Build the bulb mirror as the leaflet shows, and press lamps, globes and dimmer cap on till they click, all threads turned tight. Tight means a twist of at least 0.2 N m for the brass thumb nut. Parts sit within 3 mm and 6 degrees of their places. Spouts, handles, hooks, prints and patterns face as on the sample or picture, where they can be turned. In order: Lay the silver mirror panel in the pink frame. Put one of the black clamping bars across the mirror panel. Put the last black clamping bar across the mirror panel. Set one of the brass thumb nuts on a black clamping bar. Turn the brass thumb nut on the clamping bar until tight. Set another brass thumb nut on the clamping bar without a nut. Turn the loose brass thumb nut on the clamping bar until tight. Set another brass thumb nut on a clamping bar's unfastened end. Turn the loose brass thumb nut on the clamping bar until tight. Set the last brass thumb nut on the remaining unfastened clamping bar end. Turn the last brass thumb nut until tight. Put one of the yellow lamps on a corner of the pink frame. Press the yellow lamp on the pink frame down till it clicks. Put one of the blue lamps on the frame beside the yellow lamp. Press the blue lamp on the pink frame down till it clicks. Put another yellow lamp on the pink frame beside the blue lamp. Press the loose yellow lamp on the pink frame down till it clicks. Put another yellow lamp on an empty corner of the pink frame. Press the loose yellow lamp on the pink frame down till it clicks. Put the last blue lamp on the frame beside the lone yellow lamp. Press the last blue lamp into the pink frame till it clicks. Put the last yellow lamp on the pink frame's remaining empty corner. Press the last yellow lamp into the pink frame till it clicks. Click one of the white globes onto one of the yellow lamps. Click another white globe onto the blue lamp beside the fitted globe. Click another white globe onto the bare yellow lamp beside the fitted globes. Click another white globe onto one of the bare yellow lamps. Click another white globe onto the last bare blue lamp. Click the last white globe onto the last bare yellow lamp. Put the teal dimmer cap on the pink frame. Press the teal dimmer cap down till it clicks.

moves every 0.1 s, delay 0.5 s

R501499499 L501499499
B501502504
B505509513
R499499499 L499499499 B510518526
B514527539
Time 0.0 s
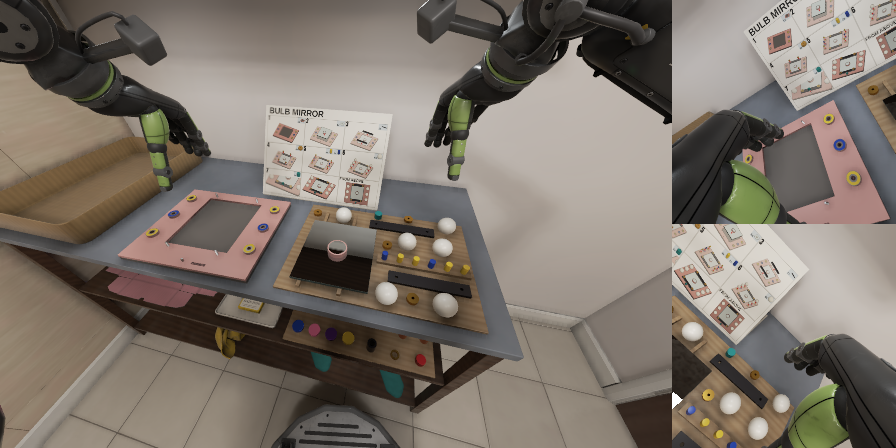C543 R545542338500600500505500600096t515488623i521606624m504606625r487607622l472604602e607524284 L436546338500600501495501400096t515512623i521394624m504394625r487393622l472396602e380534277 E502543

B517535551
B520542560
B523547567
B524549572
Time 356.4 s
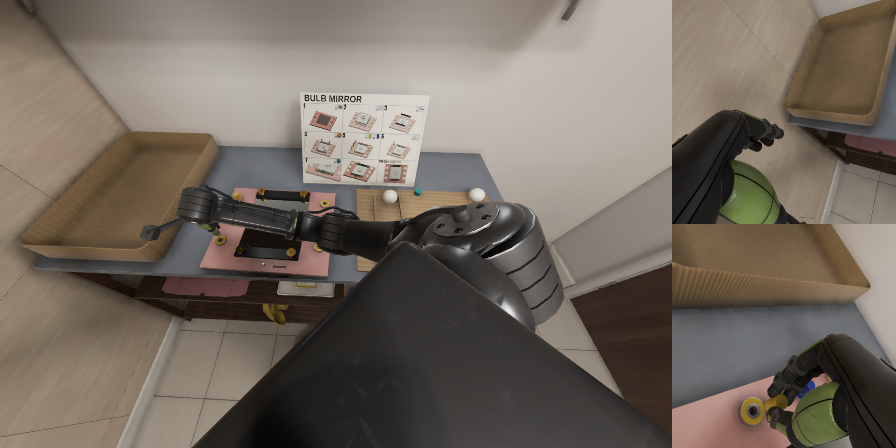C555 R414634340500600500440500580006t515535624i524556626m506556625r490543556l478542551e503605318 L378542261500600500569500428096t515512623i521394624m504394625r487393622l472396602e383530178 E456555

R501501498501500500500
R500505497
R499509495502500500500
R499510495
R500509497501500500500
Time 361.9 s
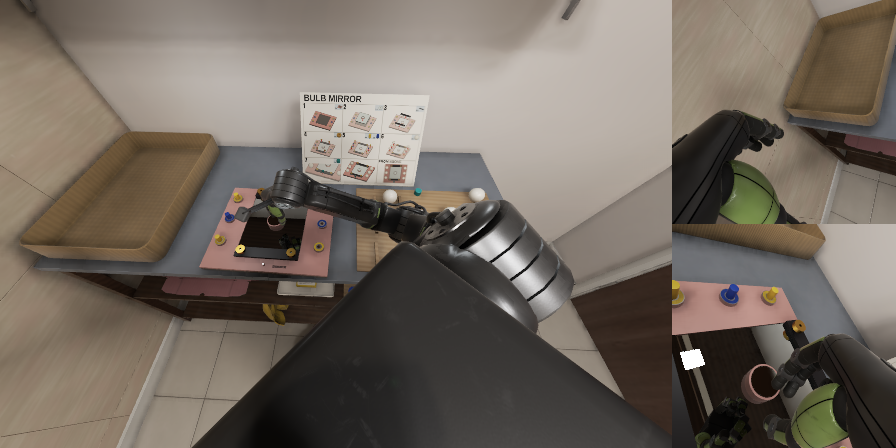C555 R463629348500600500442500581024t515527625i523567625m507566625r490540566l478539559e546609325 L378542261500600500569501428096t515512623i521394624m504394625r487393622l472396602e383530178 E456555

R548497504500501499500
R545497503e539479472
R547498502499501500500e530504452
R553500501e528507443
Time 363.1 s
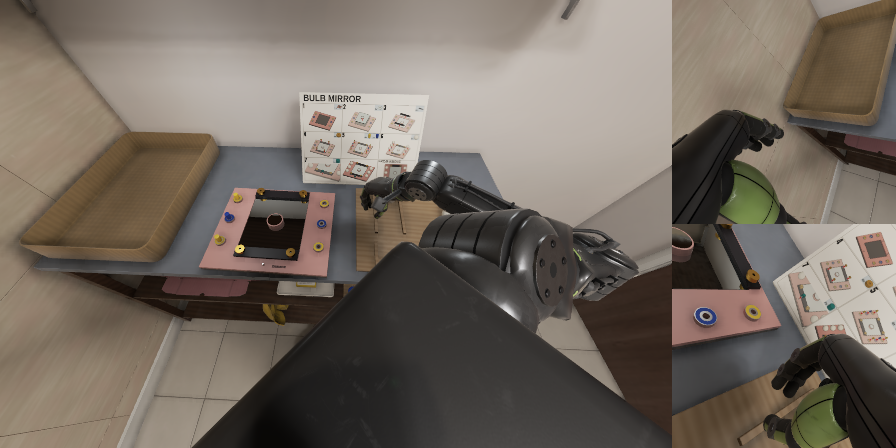C555 R530627352500600500444500583024t515527625i523567625m507566625r490540566l478539559e604586289 L378542261500600500569500428096t515512623i521394624m504394625r487393622l472396602e382531178 E456555

R554503495500501499500e489509482
R554503495e496501488
R555503496e495504494
R554503496e497503499
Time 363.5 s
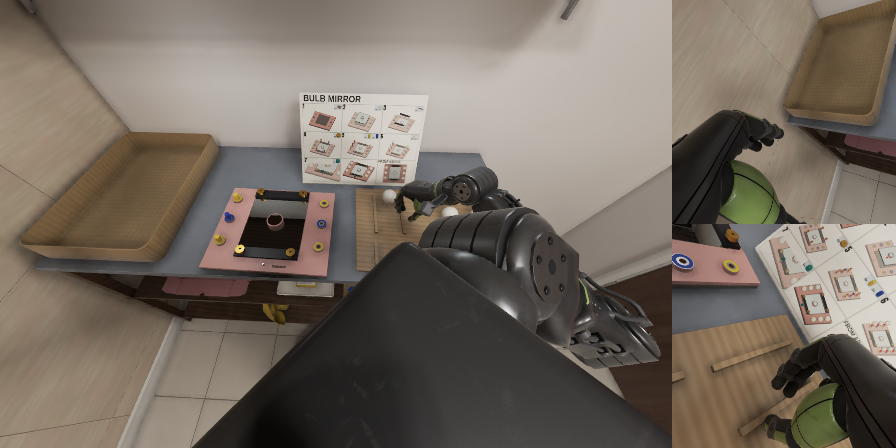C555 R555629350500600500446500584024t515527625i523567625m507566625r490540566l478539559e601593266 L378542261500600500569501428096t515512623i521394624m504394625r487393622l472396602e382531178 E456555

R554503496499501500500e503496501
R554503496
R550504496
R546506497500501499500
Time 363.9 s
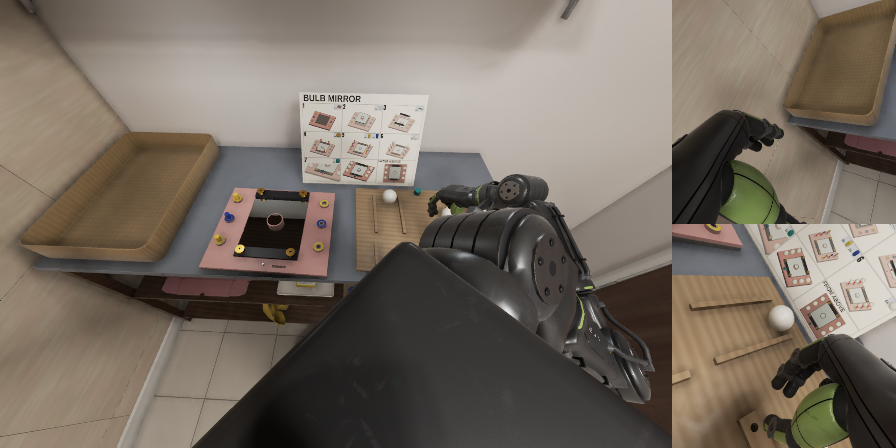C555 R579630348500600500446500584024t515527625i523567625m507566625r490540566l478539559e597597256 L378542261500600500569501428096t515512623i521394624m504394625r487393622l472396602e382530178 E456555

R538508498
R528510499
R517508500
R508504500
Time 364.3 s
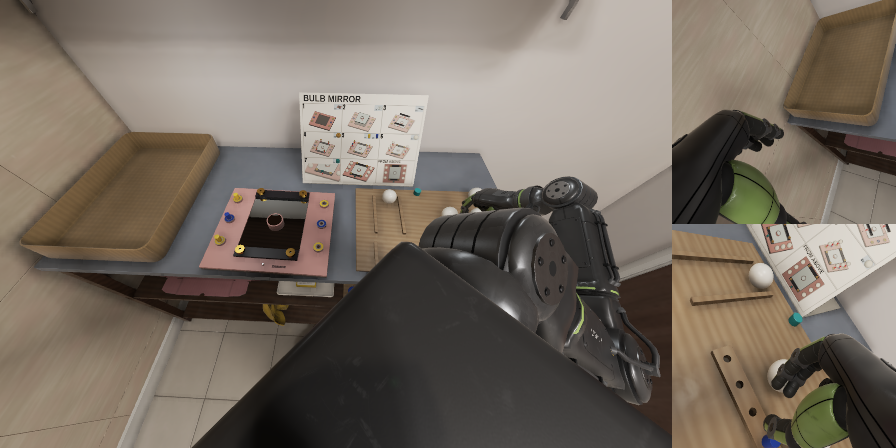C555 R602632346499600500447500585024t515527625i523567625m507566625r490540566l478539559e597596257 L378542261499600500569501428096t515512623i521394624m504394625r487393622l472396602e382531178 E456555

R503500500
hold
R499499500
hold
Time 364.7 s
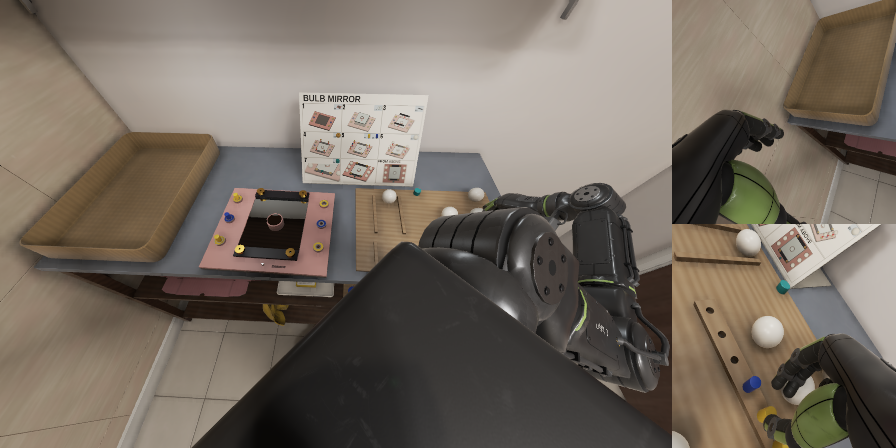C555 R618636346499600500448500585024t515527625i523567625m507566625r490540566l478539559e600594260 L378542261499600500569501428096t515512623i521394624m504394625r487393622l472396602e382531178 E456555

hold
hold
hold
R498499500
R497499500
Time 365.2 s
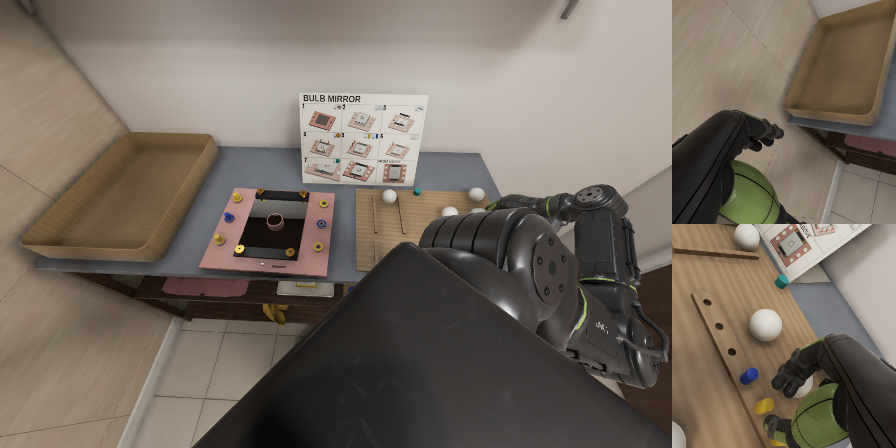C555 R619636346500600500448500585024t515527625i523567625m507566625r490540566l478539559e600594261 L378542261499600500569501428096t515512623i521394624m504394625r487393622l472396602e382531178 E456555

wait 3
R500504500
R500508501t500506500i500495500m500495500
R500512501
R500514501t500506500i500495500
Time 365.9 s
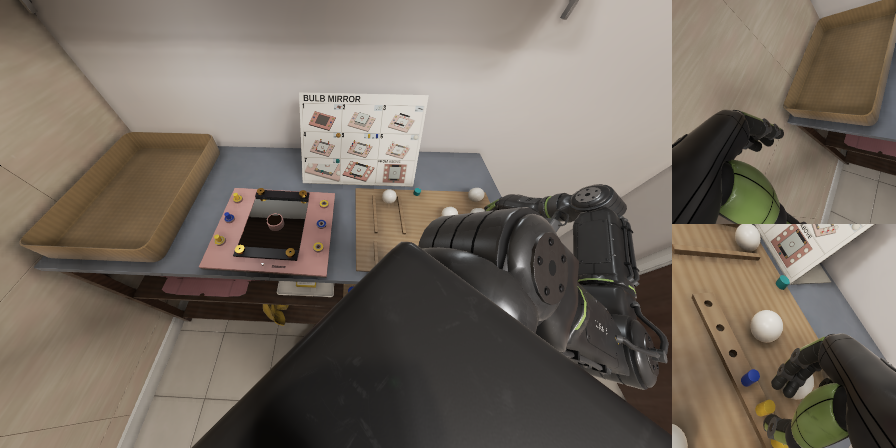C555 R618636346500600500448500585024t515527625i523567625m507566625r490540566l478539559e600594261 L378542261499600500569501428096t515512623i521394624m504394625r487393622l472396602e382531178 E456555

R500511501t500506500i500495500m500495500
R500505500t500505500i500495500m500495500
R500501500t500505500i500495500m500495500
Rt500503499i500499500m500499500
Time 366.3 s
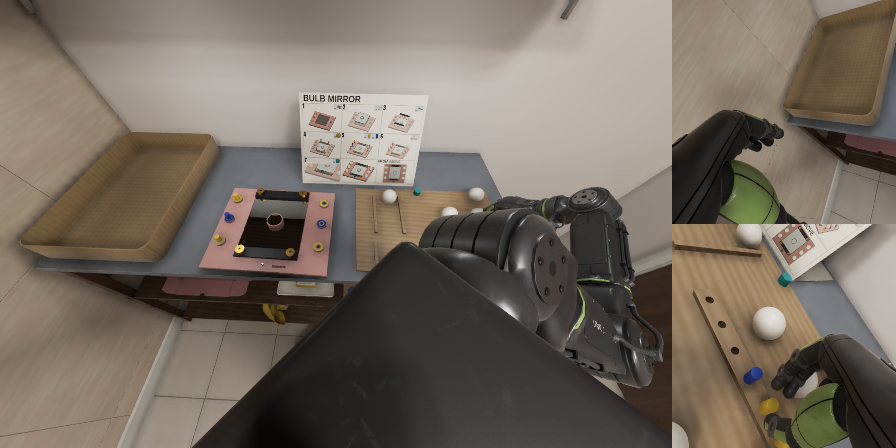C555 R619639346500600500448500585020t515530625i523564625m507564625r490540566l478539559e600595261 L378542261499600500569501428096t515512623i521394624m504394625r487393622l472396602e382531178 E456555

R499500500t501509496i499497498m500498498r500501499
Rt502516494i499494497m499495497r500500497l501500497
Rt502519493i499492497m499492496
Rt502517494i499491497r500500497
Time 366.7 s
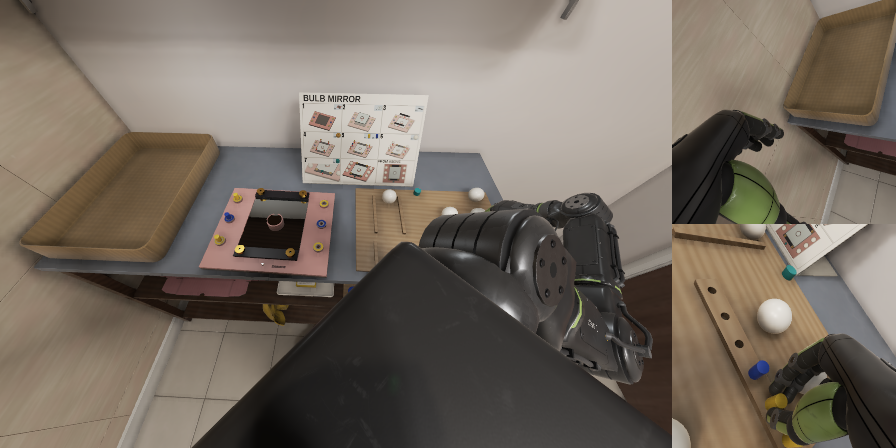C555 R619643346500600500448500585009t515535625i524559626m507559625r490540566l478539559e599596262 L378542261499600500569501428096t515512623i521394624m504394625r487393622l472396602e382531178 E456555

R499497500r500500497l501500498
R499492500r500500497l500500498
R500488500r500500497l500500498
R500487500r500500497l500500498
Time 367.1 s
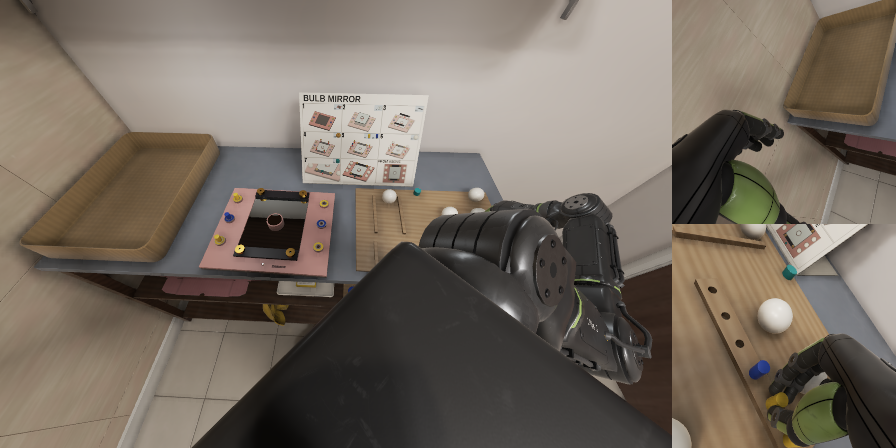C555 R619643346500600500448500585007t515537624i524559625m506558625r490540564l479539558e598596262 L378542261499600500569501428096t515512623i521394624m504394625r487393622l472396602e382531178 E456555

R495484502
R488478504r500501498l500501498
R476478506
R462485509
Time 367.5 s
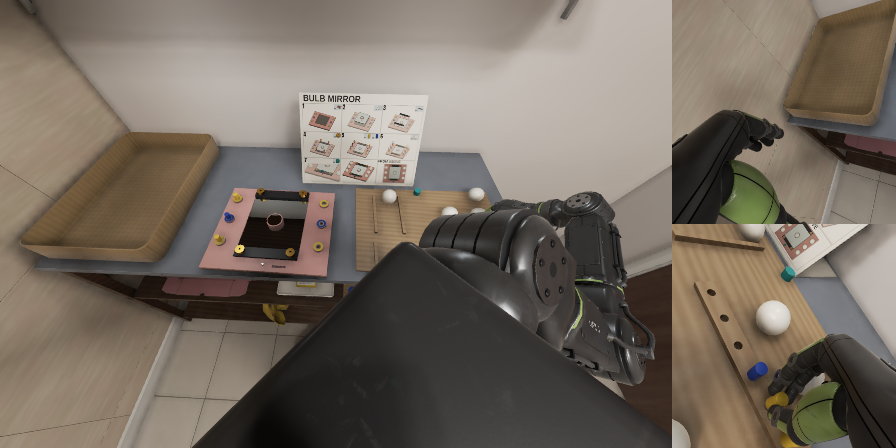C555 R619641346500600500448500585006t515537624i524558625m506558625r490540561l479540555e599596262 L378542261499600500569501428096t515512623i521394624m504394625r487393622l472396602e382531178 E456555

R452491511500499500500r499501499l500501499
R448493513
R447495513
R447495513r500501499l500501499
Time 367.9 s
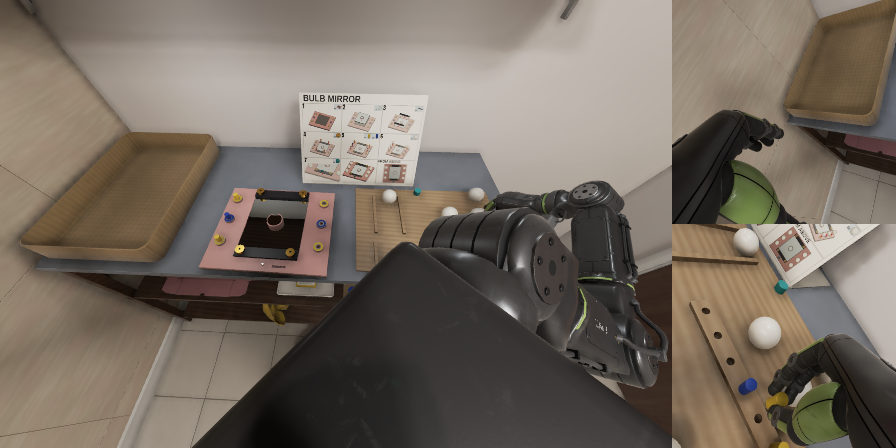C555 R615634347500600500448500585006t515537624i524558625m506558625r490540558l479540553e600594261 L378542261499600500569501428096t515512623i521394624m504394625r487393622l472396602e382531178 E456555

R447494513
R448494513500499501500
R447495513
R447496513
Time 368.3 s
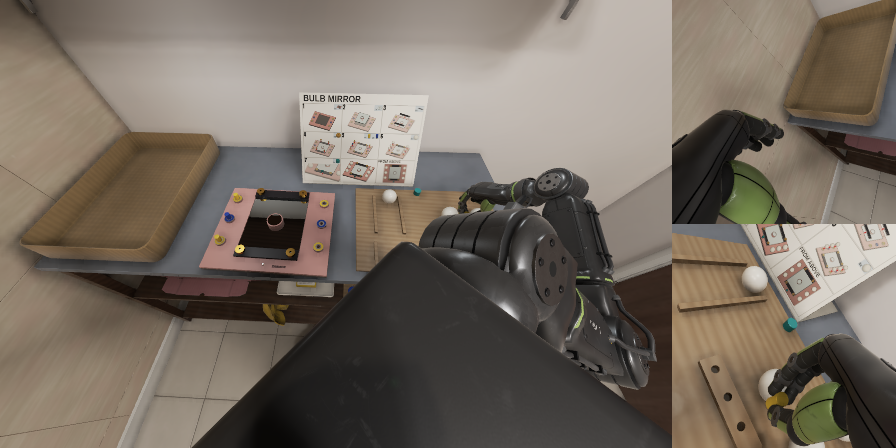C555 R595630352501600500447500585006t515537624i524558625m506558625r490541557l478541551e599596261 L378542261499600500569501428096t515512623i521394624m504394625r487393622l472396602e382531178 E456555

R447497513
R447499513500499500500
R447501512
R447502512
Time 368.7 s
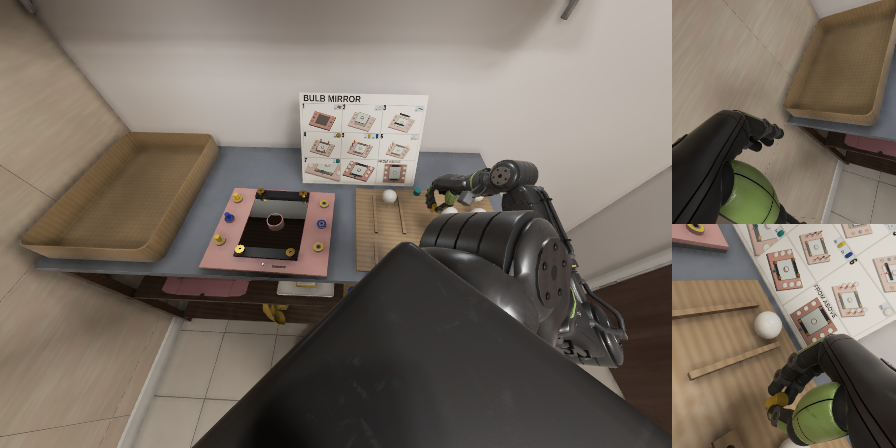C555 R572628358500600500446500584006t515537624i524558625m506558625r490542556l478542551e597599266 L378542261499600500569501428096t515512623i521394624m504394625r487393622l472396602e382531178 E456555

R448503512501499501500
R447503512
R447503512
R447503512500499500500
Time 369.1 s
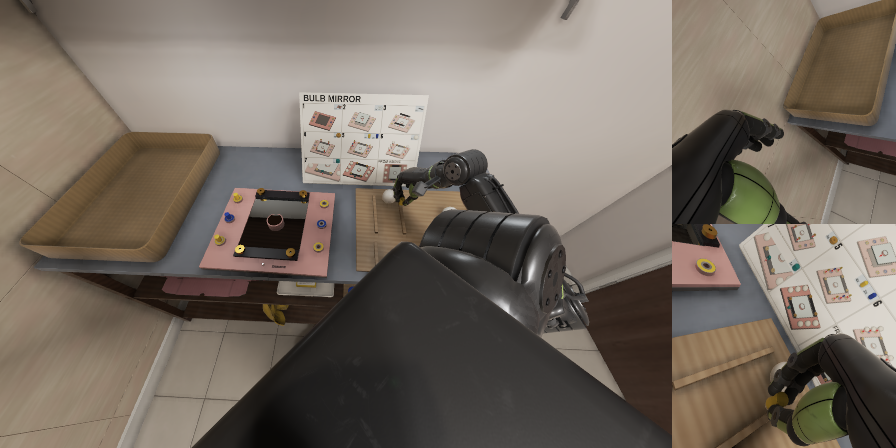C555 R548628363501600499446501584006t515537624i524558625m506558625r490542556l478542551e595602278 L378542261499600500569501428096t515512623i521394624m504394625r487393622l472396602e382531178 E456555

R448504511t502515495i497491497r500501500e467510533
R448504510
R453505509
R462506507
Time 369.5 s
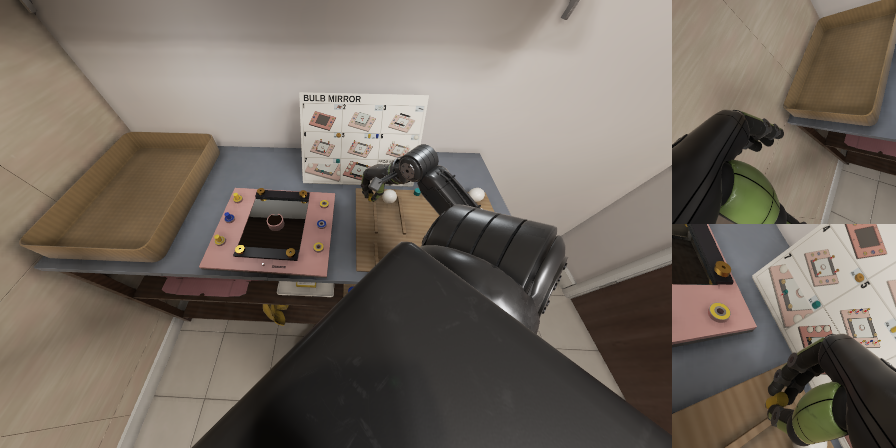C555 R525630369500600500445500584006t515537624i524558625m506558625r490542556l478542551e588606293 L378542261499600500569501428096t515512623i521394624m504394625r487393622l472396602e382531178 E456555

R474506505501499501500
R486503502
R495501500
hold
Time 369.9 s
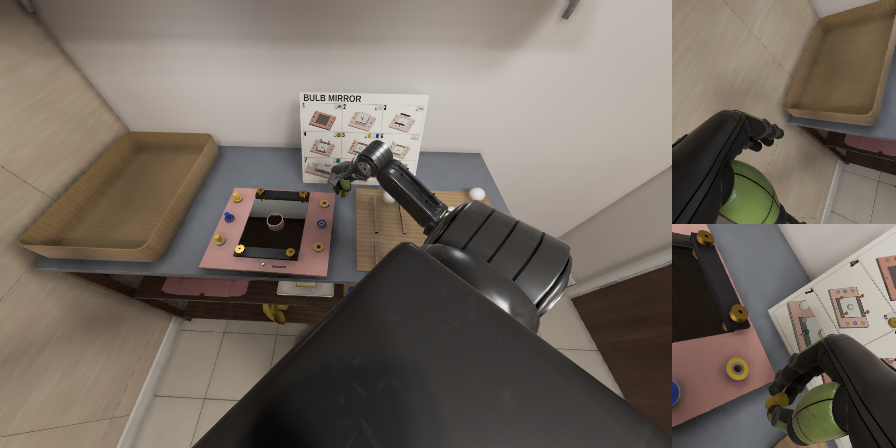C555 R503632374501600500445501583006t515537624i523558625m506558625r490543556l478542551e574609309 L378542261500600500569500428096t515512623i521394624m504394625r487393622l472396602e382530178 E456555

hold
hold
hold
hold
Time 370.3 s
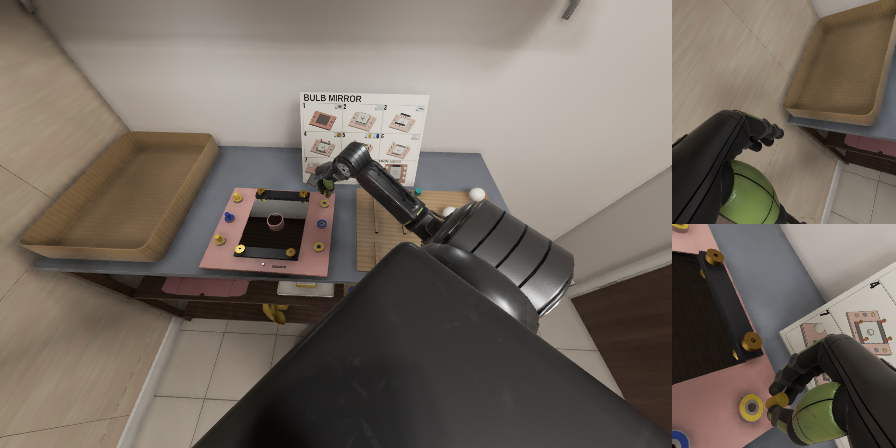C555 R493634376500600500444500583006t515537624i523558625m506558625r490543556l478542551e565611313 L378542261500600500569500428096t515512623i521394624m504394625r487393622l472396602e383530178 E456555

hold
R502499499
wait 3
R500502498
R499505496501500501500
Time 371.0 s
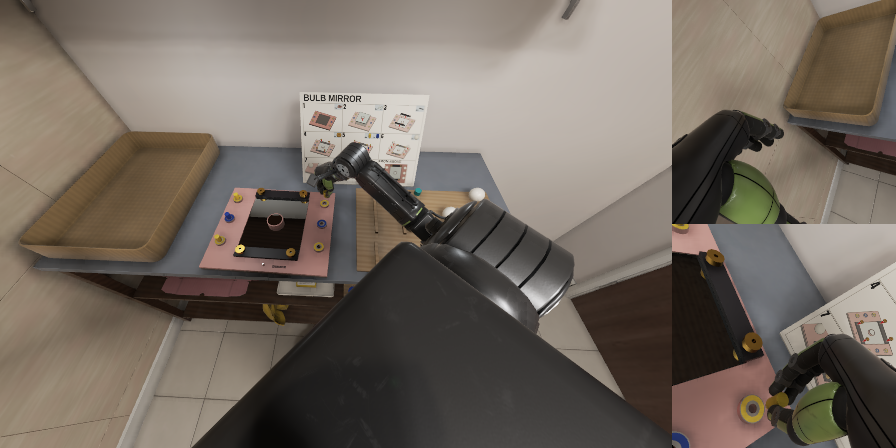C555 R493634376500600500444500583006t515537624i523558625m506558625r490543556l478542551e564612313 L378542261500600500569500428096t515512623i521394624m504394625r487393622l472396602e383530178 E456555

R498508494
R497510494501500501500
R498510496501500501500
R500508497
R500505499
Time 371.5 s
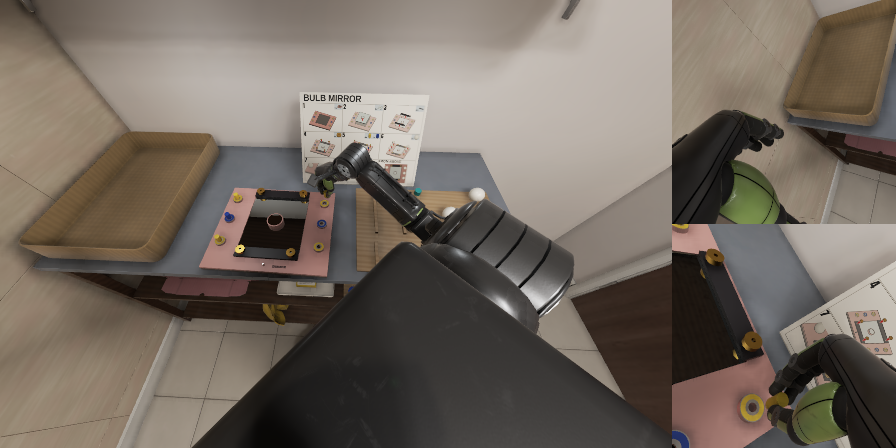C555 R493635376500600500444500583006t515537624i523558625m506558625r490543556l478542551e564612313 L378542261500600500569500428096t515512623i521394624m504394625r487393622l472396602e383530178 E456555

R500505499500500500500
Rt501515495
R501500499
hold
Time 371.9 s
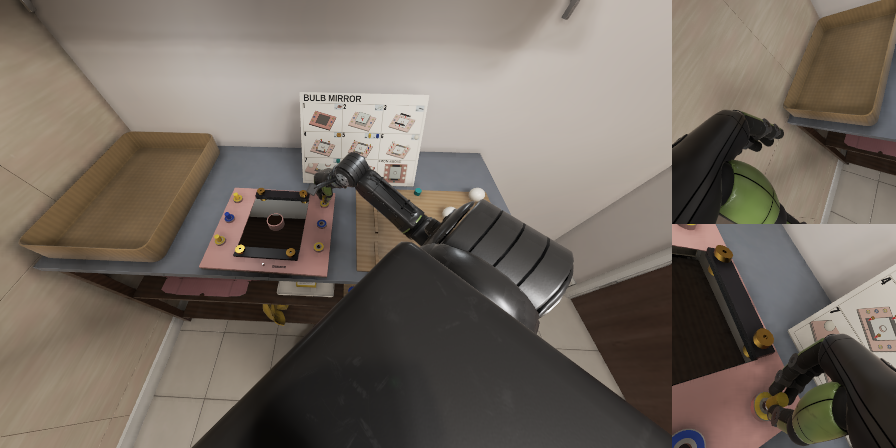C555 R492639374498600502444498583006t515537624i523558625m506558625r490543556l478542551e565614310 L378542261500600500569500428096t515512623i521394624m504394625r487393622l472396602e383530178 E456555

hold
Rt500508497i499495498m500496498
Rt501500500i500499500m500499500
Rt500498500i500502500m500502500
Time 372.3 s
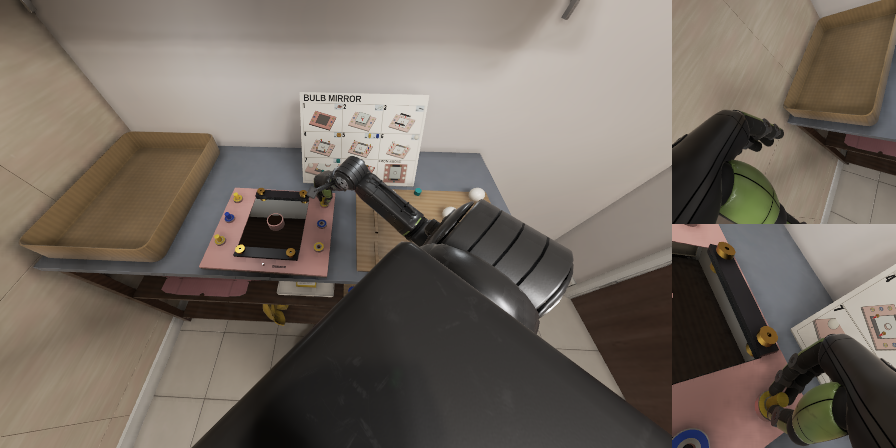C555 R492641374498600502444497583006t515537624i523558625m506558625r490543556l478542551e565614309 L378542261500600500569500428096t515512623i521394624m504394625r487393622l472396602e383530178 E456555

Rt500496500i500504500m500505500
Rt500493500i500507500m500507500r500499502l500499501
Ri500507500m500507500r500498504l501497503
Ri500503500m500503500r500499503l500498504
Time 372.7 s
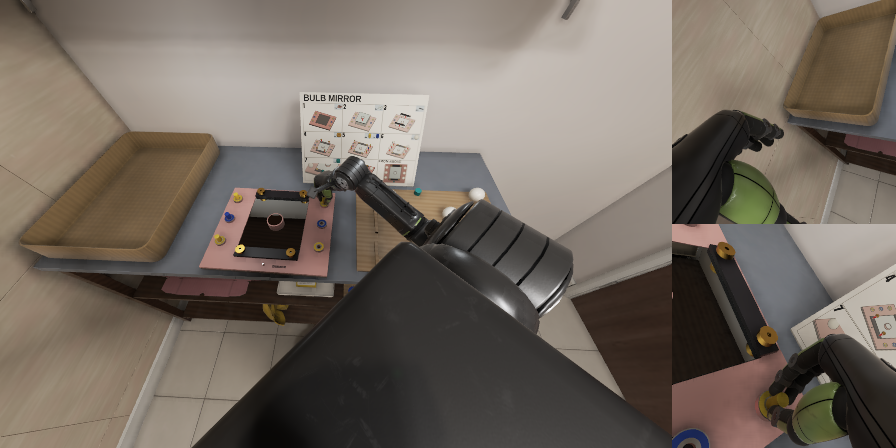C555 R492641374498600502444497583007t514537624i523558625m506558625r490543556l478542551e565614309 L378542261500600500569500428096t515512623i521394624m504394625r487393622l472396602e383530178 E456555

Rr500499506l501498506
R501496500i500498500
R501492500r500499505l501500504
R500488501m501499501r500500502l500500502
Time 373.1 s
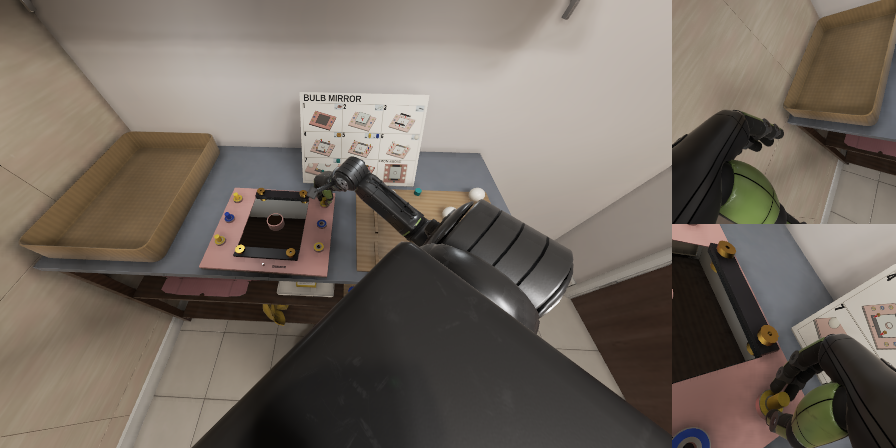C555 R492641374498600502444497583018t515531624i523564625m506564625r490542557l478542551e565614309 L378542261500600500569500428096t515512623i521394624m504394625r487393622l472396602e383530178 E456555

R498486504r500500502
R496488508499500499500l500500501
R494495511498500498500
R495502511498500499500
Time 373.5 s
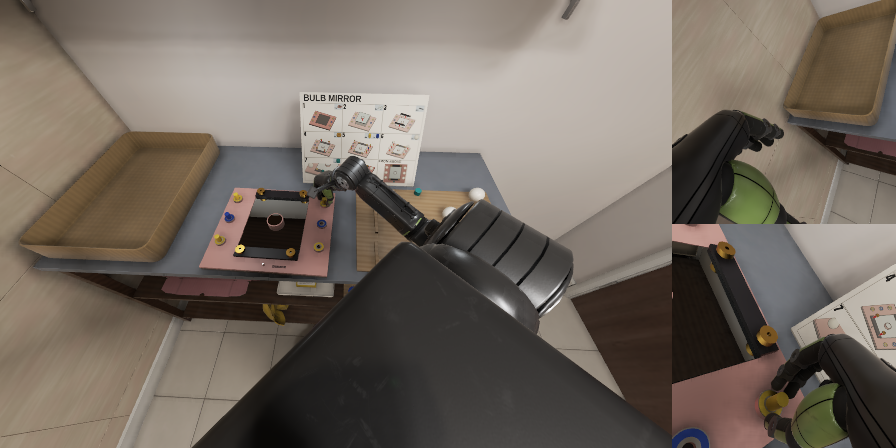C555 R492640374498600502444497583022t515529624i523565625m506565625r490541563l479539557e565614309 L378542261500600500569500428096t515512623i521394624m504394625r487393622l472396602e383530178 E456555

R498507506
R501511501
R503515498
R504519498499500499500t500501500
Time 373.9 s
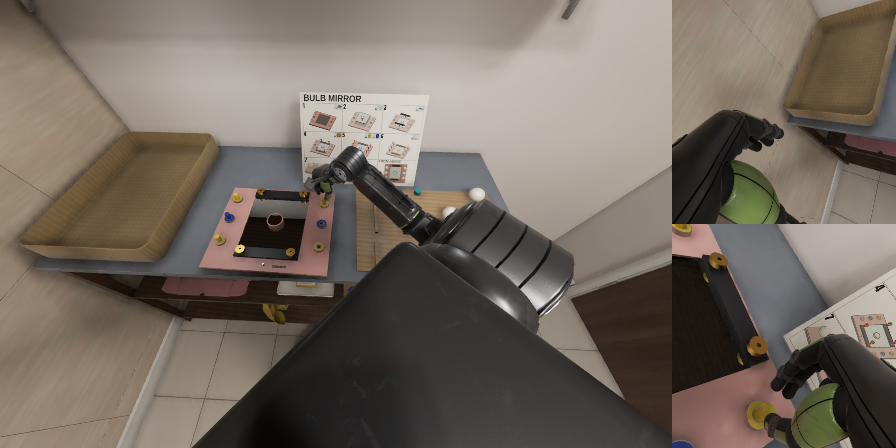C555 R490636377499600501444499583021t515529624i523565625m507565626r490540566l478539559e563613313 L378542261500600500569501428096t515512623i521394624m504394625r487393622l472396602e382530178 E456555

R504522498
R504523499
hold
Rt499498502
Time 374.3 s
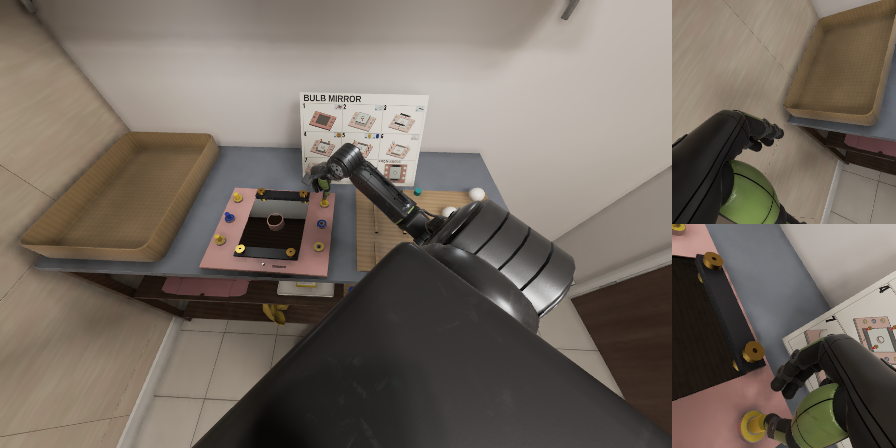C555 R489637380499600500444499583022t515528624i523565625m507565626r490541566l478539559e560612316 L378542261500600500569501428096t515512623i521394624m504394625r487393622l472396602e383531179 E456555

hold
R502523499t498497502
R501516500t498497502
R498503501
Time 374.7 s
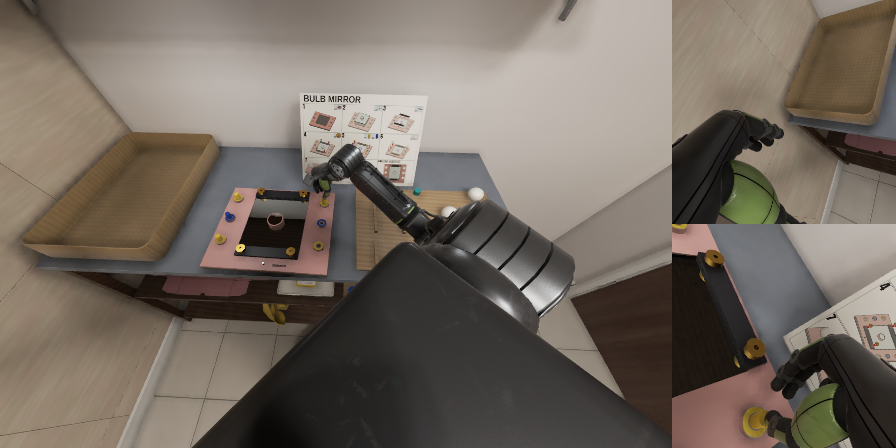C555 R490637381499600500444500583019t516531623i523565625m507565626r490541566l478539559e560612317 L378542262500600501569501428096t515512623i521394624m504394625r487393622l472396602e382531180 E456555

R500495501t498496502
R507491499t498497501
R519487494t499500500
R533485489t501502499
R544487486t501500499i500502500m500502500
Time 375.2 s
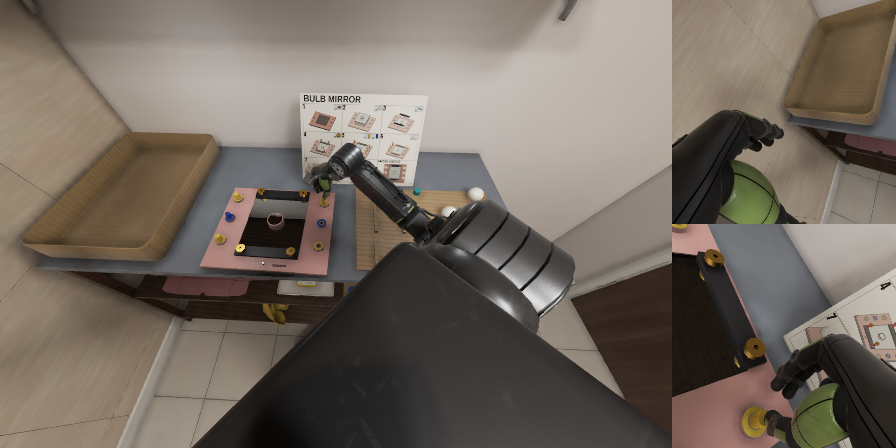C555 R490637381500600499444501583019t516531624i523565625m507565626r490541566l478539559e560612317 L378542262499600501569501428096t515512623i521394624m504394625r487393622l472396602e382530180 E456555

R550491486
R552494487
R553494487500499500500e533492466
R554495485e528493463
